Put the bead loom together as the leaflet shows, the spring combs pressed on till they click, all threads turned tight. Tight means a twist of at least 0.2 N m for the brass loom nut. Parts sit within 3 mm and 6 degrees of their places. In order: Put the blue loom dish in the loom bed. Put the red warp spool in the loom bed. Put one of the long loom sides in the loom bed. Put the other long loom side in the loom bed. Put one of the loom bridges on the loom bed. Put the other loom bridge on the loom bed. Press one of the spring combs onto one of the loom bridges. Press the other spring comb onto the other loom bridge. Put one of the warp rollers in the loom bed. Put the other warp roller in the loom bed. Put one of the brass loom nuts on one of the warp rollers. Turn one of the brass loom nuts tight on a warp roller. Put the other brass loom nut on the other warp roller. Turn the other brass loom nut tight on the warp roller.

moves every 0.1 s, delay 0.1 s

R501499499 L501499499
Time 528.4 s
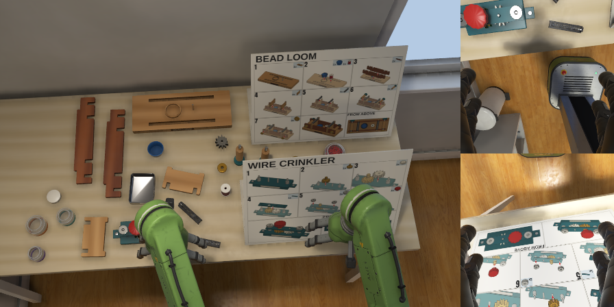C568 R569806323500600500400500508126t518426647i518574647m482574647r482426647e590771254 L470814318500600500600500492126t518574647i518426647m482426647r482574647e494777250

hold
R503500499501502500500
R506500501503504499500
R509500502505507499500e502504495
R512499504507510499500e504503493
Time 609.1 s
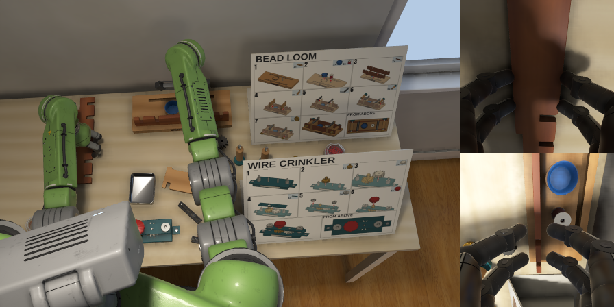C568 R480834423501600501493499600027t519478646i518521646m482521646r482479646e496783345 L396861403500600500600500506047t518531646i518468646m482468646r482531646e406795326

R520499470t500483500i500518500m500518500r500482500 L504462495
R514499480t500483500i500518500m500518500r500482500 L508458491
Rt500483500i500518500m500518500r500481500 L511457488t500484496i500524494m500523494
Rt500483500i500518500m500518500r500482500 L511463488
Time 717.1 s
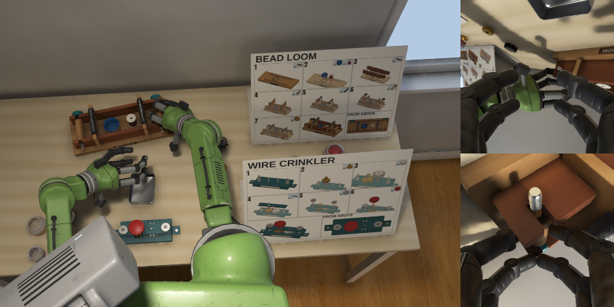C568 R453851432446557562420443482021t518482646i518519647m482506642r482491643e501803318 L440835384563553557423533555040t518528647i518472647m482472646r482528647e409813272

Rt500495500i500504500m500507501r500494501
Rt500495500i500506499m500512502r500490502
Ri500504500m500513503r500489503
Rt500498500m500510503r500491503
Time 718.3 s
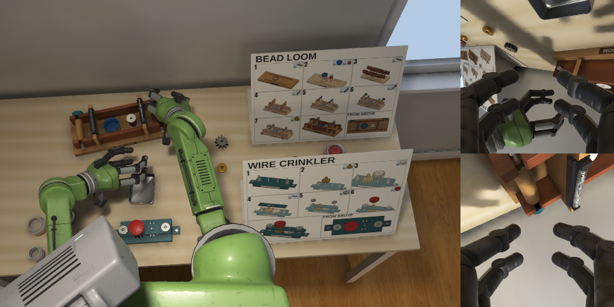C568 R459829430476567571408461505034t518475646i518525647m482524646r482475646e498796313 L440834383563553557423533555040t518528647i518472647m482472646r482528647e409813272

R526450492497510506500
R534456491496503515500
R538457491496498520500
R540459491495495524500
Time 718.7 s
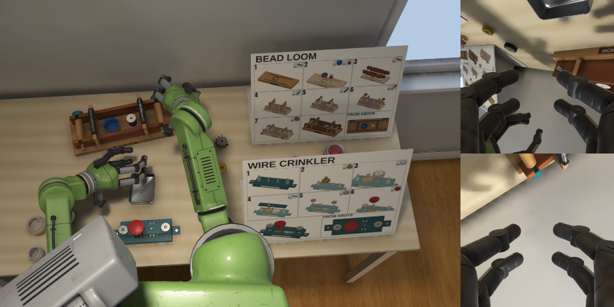C568 R471810427470565569416447514034t518475646i518525647m482524646r482475646e502791310 L440834384563553557423533555040t518528647i518472647m482472646r482528647e409813272

R540459491495493526500
R539458491495492527500e519491512
R538457491496493526500e520493516
R533459491497495521500
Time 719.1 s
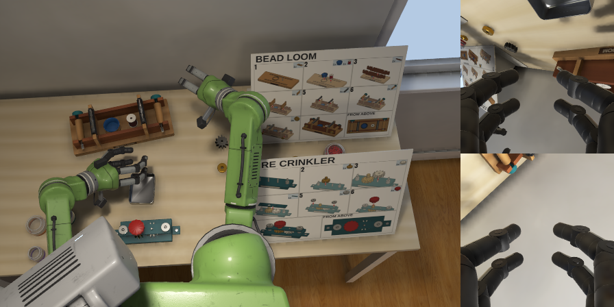C568 R486794423442553561440421512034t518475646i518525647m482524646r482475646e510788313 L440835384563553557423533555040t518528647i518472647m482472646r482528647e409813272

R528461491499498515500
R521469492500500509500
R516477493501500504500
R509487495501500501500
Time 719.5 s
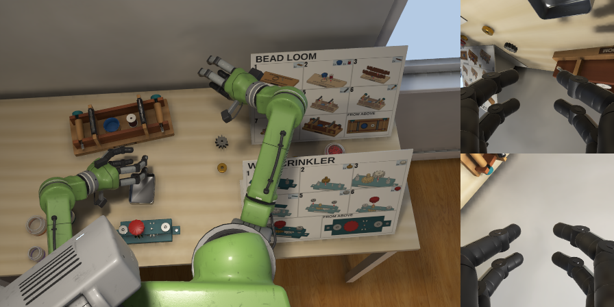C568 R495781420434545560452413511034t518475646i518525647m482524646r482475646e514784315 L441834384563553557423533555040t518528647i518472647m482472646r482528647e409813272

hold
hold
hold
B502497496
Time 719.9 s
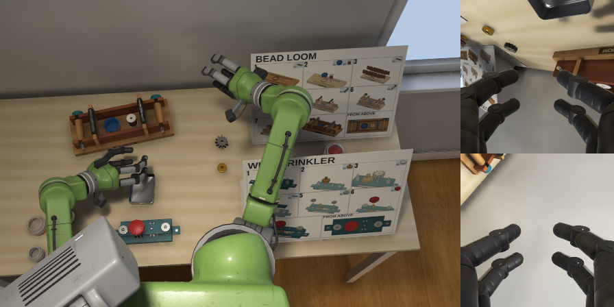C568 R496779419434544561452413511034t518475646i518525647m482524646r482475646e514783315 L441835384563553557423533555040t518528647i518472647m482472646r482528647e409813272

B508487483
B516473464
Re500507502 B522462450
B524458445
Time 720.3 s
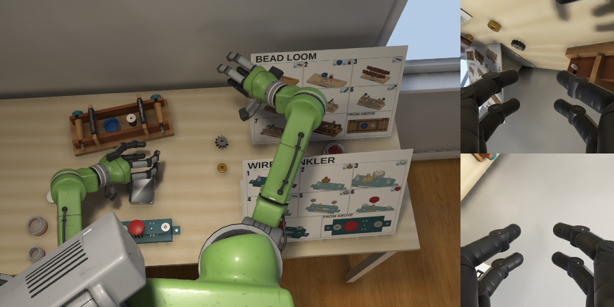C568 R516778422440544566452413515034t518475646i518525647m482524646r482475646e527784318 L457834391568552552428533561040t518528647i518472647m482472646r482528647e418813284

B522461450
B515473464
B507488484
hold
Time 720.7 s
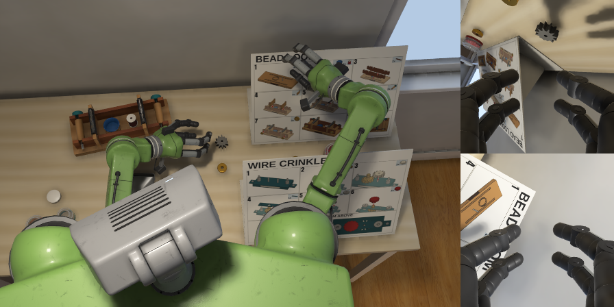C568 R547781427446544572456413520034t518475646i518525647m482524646r482475646e542784320 L485835403572554544434532568040t518528647i518472647m482472646r482528647e431813297

hold
hold
hold
hold
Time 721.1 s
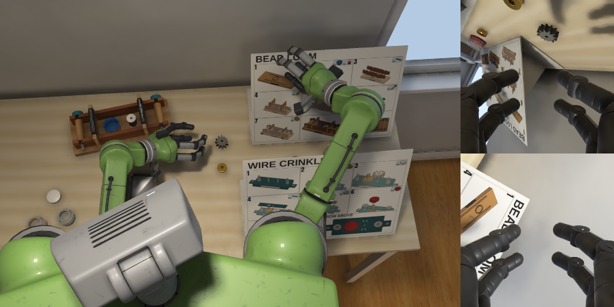C568 R542779425447544572454413520034t518475646i518525647m482524646r482475646e542784320 L481834400573552544435533568040t518528647i518472647m482472646r482528647e430813297

hold
hold
hold
hold
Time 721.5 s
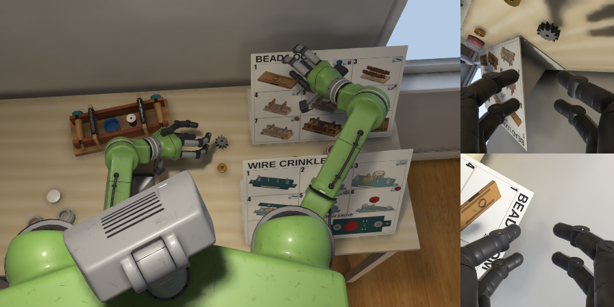C568 R544780426446544572455413520034t518475646i518525647m482524646r482475646e542784320 L483835401572553544435533568040t518528647i518472647m482472646r482528647e431813297

L500500499500501500500
L512502499501505503500
L525505498502511506500
L539508496504518510500
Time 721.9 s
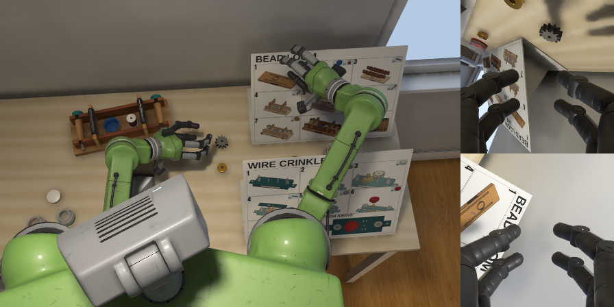C568 R543779426447544572455413520034t518475646i518525647m482524646r482475646e542784320 L487836401573555540438529573040t518528647i518472647m482472646r482528647e431813300

L548509496505523513500
L552510496505526514500
L553510497505528514500
L554510497505529514500
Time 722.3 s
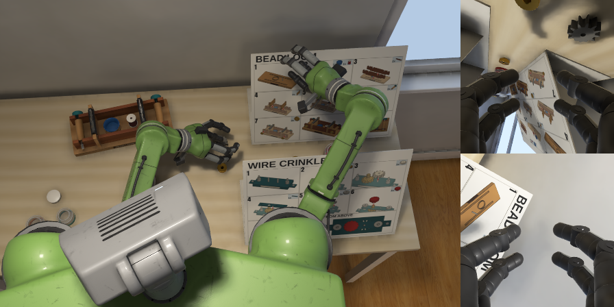C568 R544779426447544572455413520034t518475646i518525647m482524646r482475646e542784320 L508841399572567518464514592040t518528647i518472647m482472646r482528647e438810315

L555509497506530514500
L556508496506530514500
L554507494506528513500
L550506494505523511500
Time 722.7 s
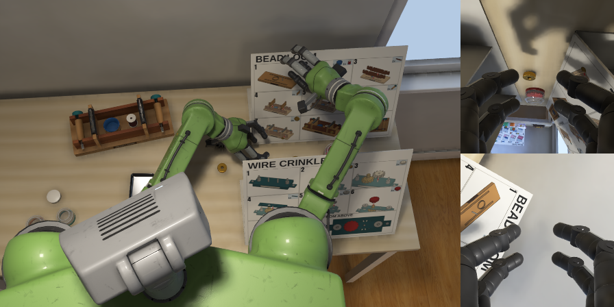C568 R544780426447544572455413520034t518475646i518525647m482524646r482475646e542784320 L531845397561579496504503600040t518528647i518472647m482472646r482528647e454800333

R499499498 L544506494504518509500
L535505496503510506500
L524505498
L511503499
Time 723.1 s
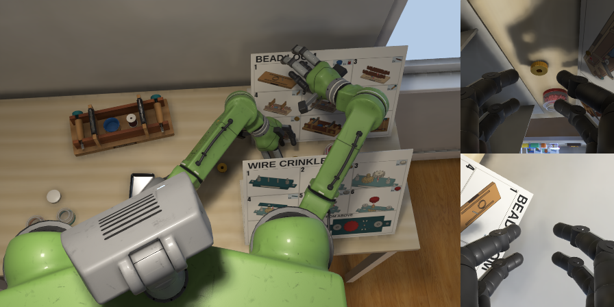C568 R544780426447544572455413520034t518475646i518525647m482524646r482475646e542784320 L546848395552585489521500598040t518528647i518472647m482472646r482528647e467791340

hold
L499499499
hold
L501500499500500499500
